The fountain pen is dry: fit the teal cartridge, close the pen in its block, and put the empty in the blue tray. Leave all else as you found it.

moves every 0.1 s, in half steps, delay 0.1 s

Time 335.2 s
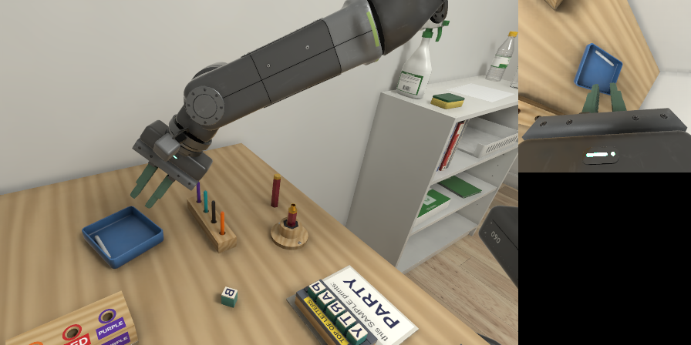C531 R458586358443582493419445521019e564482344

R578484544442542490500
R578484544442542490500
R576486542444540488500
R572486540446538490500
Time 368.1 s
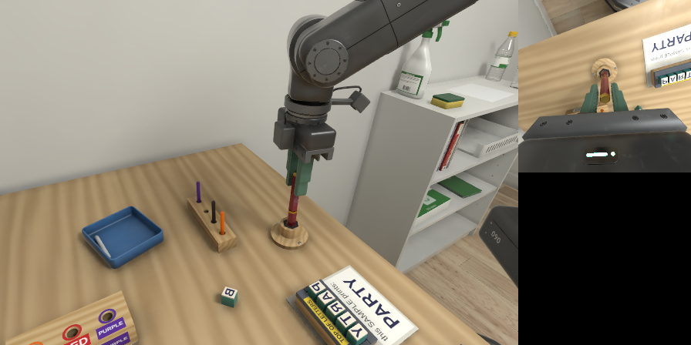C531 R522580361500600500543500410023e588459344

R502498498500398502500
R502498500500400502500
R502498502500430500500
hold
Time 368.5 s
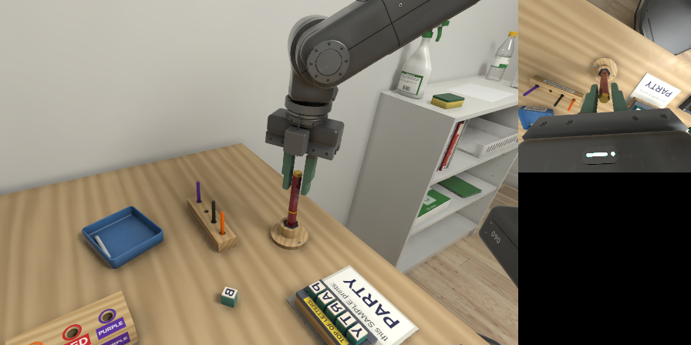C531 R522580361500600500593500464023e588459344

hold
hold
R502498498500500500494
hold
hold
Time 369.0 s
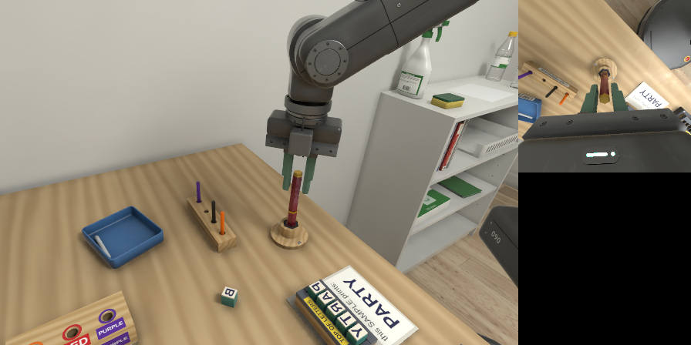C531 R522580361500600500597500476023e588459344

hold
hold
R502500500500500502494
hold
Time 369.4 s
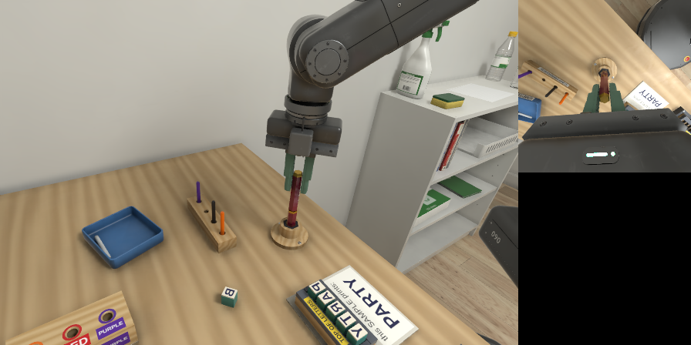C531 R522580361500600500597500476017e588459344

R502500500500500500500
R502500500500516500500
R502500500500554500495
R502500500500588500500
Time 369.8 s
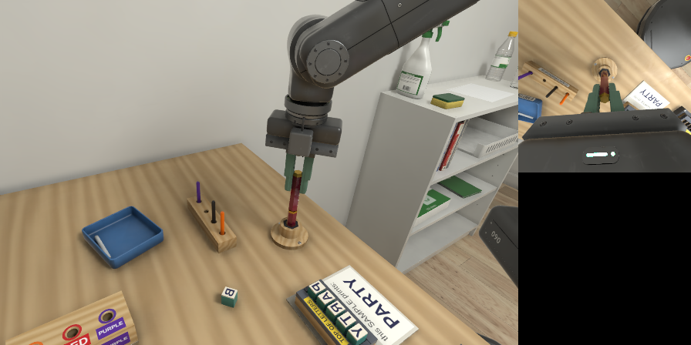C531 R522580361500600500596500472015e588459344

R502500500500602500500
R502500500500602500500
R502500500500602500500
R502500500500604500500
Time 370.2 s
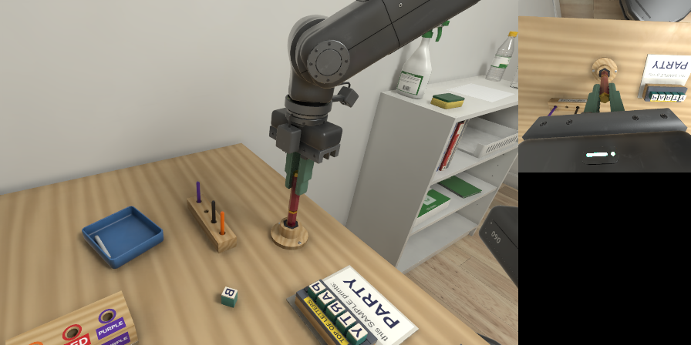C531 R522580361500600500556500417015e588459344

R502500500500604500500
R504500500500604500500
R504500500500604500500
R502500500500602500500
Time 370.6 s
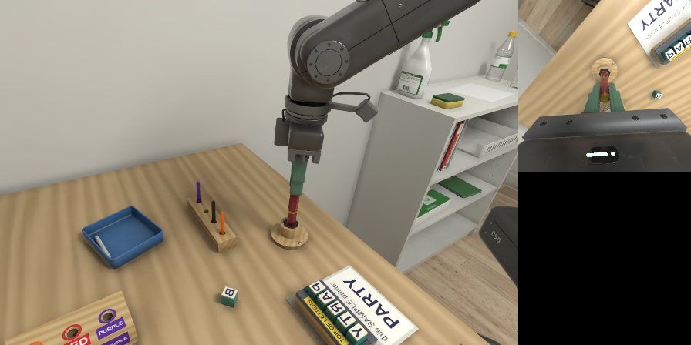C531 R522580361500600500483500401015e588459344

R502500500500602500500
R502500500500604500500
R502500500500604500500
R502500500500604500500
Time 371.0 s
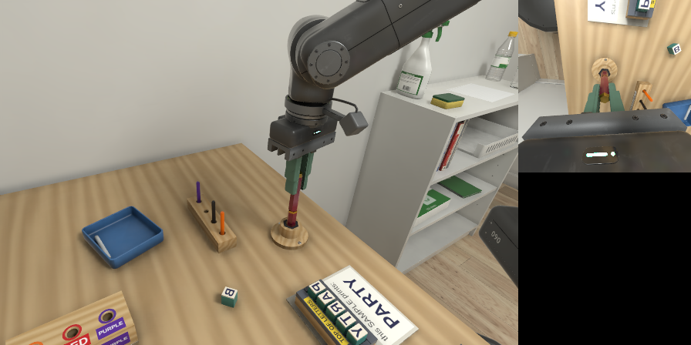C531 R522581361500600500420500440015e588459344

R502500500500604500500
R502500500500602500500
R502500498500602500500
R502500498500604500500
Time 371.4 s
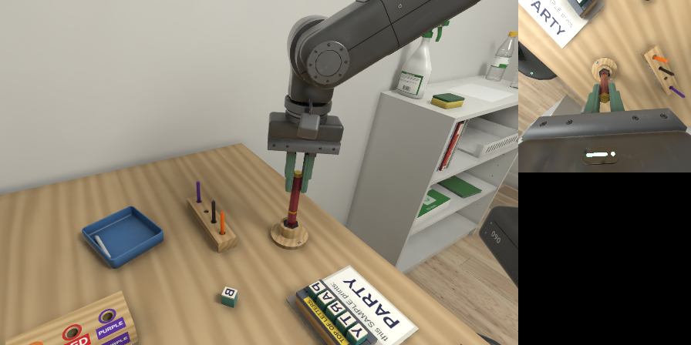C531 R522581361500600500401500512015e588459344

R502500500500604500500
R502500500500604500500
R502500500500604500500
R502500500500586500500
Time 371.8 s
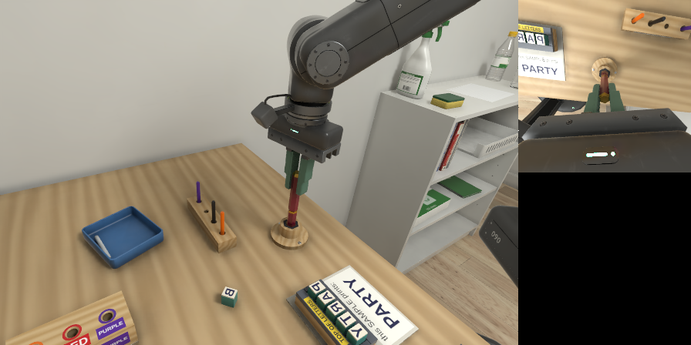C531 R522581361500600500437500578015e588459344

R502500500500548500500
hold
hold
R502500500500500500510
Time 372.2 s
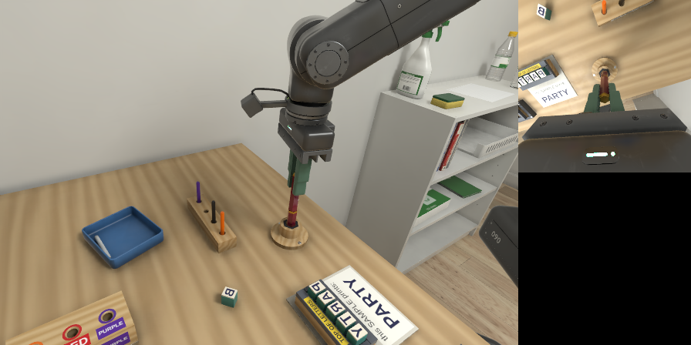C531 R522581361500600500472500596015e588459344

R502500500500500500508
hold
hold
R502498500500498500500
R502498500500466500500
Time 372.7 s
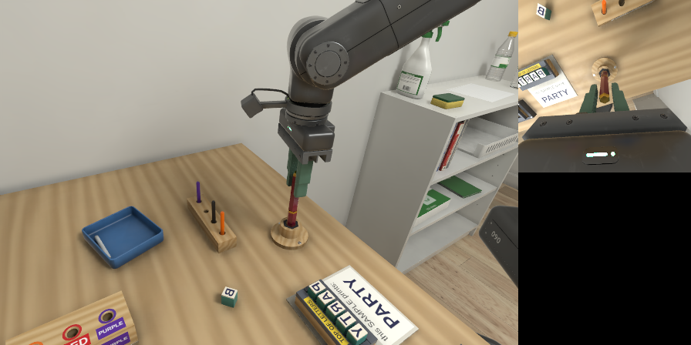C531 R522581361500600500472500596025e588459344

R502498498500424500500
R500498498500402500500
R500498500500398500500
R502498502500398500500
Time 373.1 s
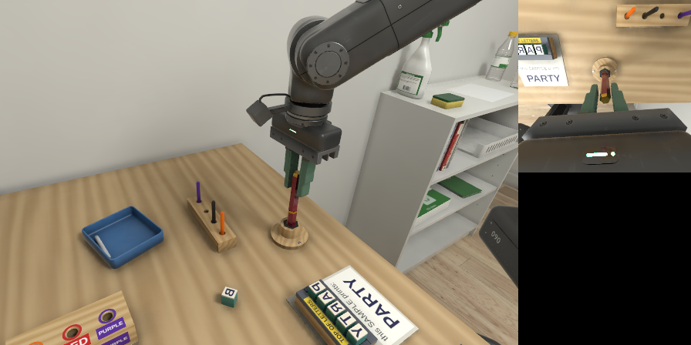C531 R522581361500600500433500574023e588459343

R502500500498396500500
R502498500498396500500
R502498500500396500500
R502498500500396502500
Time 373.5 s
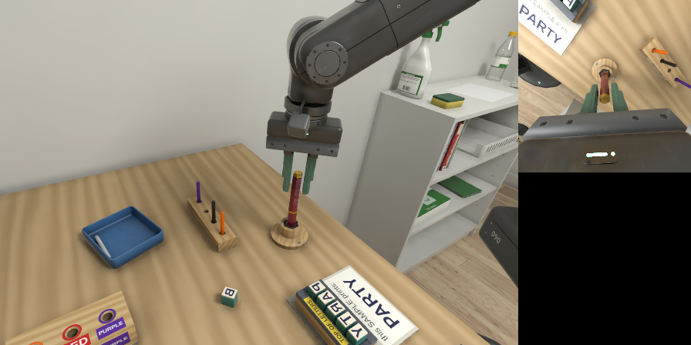C531 R522581361500600500400500508023e588459344

R502500500500398500500
R502500500500398500500
R502498500500396500500
R502498500500396500500
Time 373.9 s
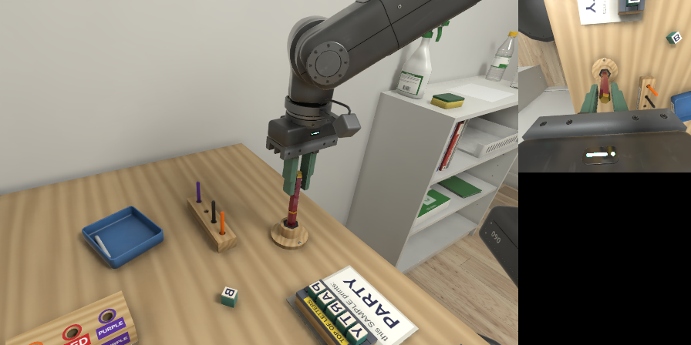C531 R522581361500600500422500437023e588459344

R502498500500396500500
R502500500500398500500
R502498500500398500500
R502498500500396500500
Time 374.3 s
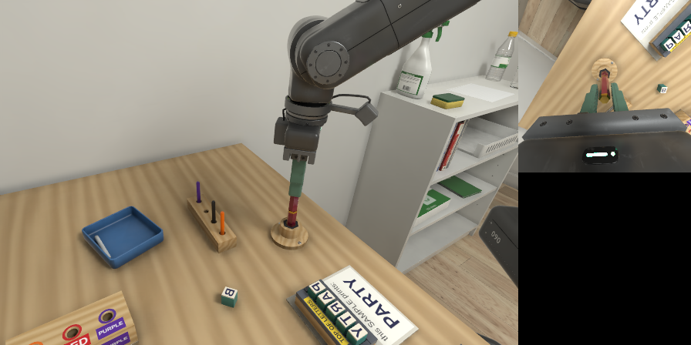C531 R522581361500600500478500402023e588459344

R502498500500396500500
R502500500500396500500
R502500500500398500500
R500498500500398500500
